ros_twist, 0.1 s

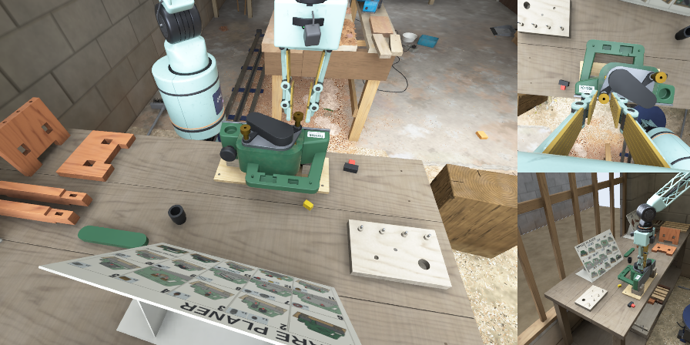R 537 -509 211, 0 0 -100, -100 4 0, 33. Camera 535 -1018 582, -13 62 -77, 99 16 -4

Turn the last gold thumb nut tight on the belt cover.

twist: {linear: {x: 0.000, y: 0.000, z: 0.000}, angular: {x: 0.00, y: 0.00, z: 1.54}}
gripper: {position: 0.033}
